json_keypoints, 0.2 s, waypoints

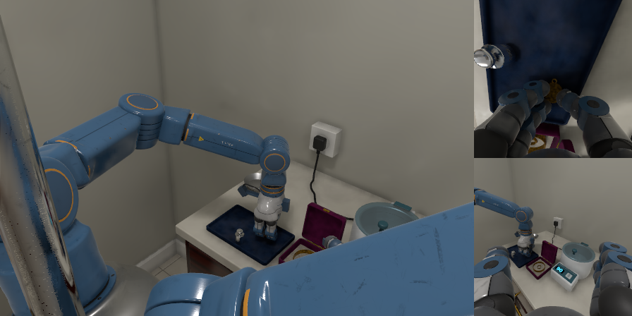R 395 -210 263, 75 66 -7, 66 -75 1, 115, tips 0 -72 116, 15 70 117, -15 70 117. L 537 98 31, 0 0 -100, 96 28 0, 7, tips 0 16 116, 15 -13 119, -15 -13 119. Camera -118 -349 716, 65 56 -52, 65 -76 1
{"right": {"points": [305.0, -288.8, 271.5, 350.1, -159.1, 262.4, 439.3, -259.9, 263.9], "thumb": [0.0, -71.6, 115.8], "index": [15.3, 70.4, 117.4], "middle": [-15.3, 70.4, 117.4]}, "left": {"points": [536.9, 98.3, 150.8, 549.3, 102.2, 30.8, 523.9, 94.7, 30.9], "thumb": [0.0, 16.0, 116.1], "index": [15.5, -13.3, 118.8], "middle": [-15.3, -13.1, 119.3]}}

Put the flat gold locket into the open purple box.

{"right": {"points": [305.6, -288.6, 271.4, 350.7, -159.0, 262.3, 439.9, -259.8, 263.7]}, "left": {"points": [537.4, 98.6, 148.4, 546.5, 101.7, 28.4, 527.3, 96.0, 28.4], "thumb": [0.0, 9.3, 112.9], "index": [15.4, -8.2, 115.8], "middle": [-15.2, -7.9, 115.9]}}
